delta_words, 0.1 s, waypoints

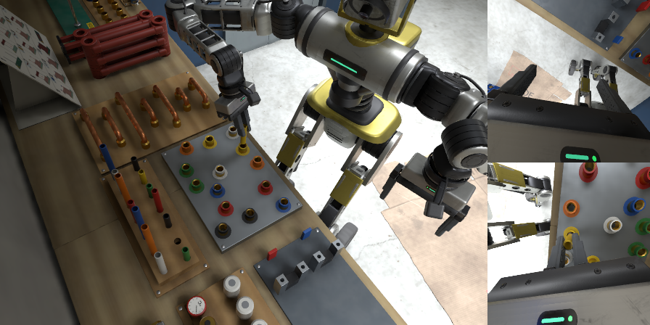R 30 771 680, 24 95 -19, -61 0 -79, 14. L 357 639 362, 0 100 0, -75 0 66, 110. Base. Camera 1682, 3 81 59, 100 -4 0

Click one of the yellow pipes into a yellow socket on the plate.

R down 14 tipaway 0 close 14 L left 1 B500500500
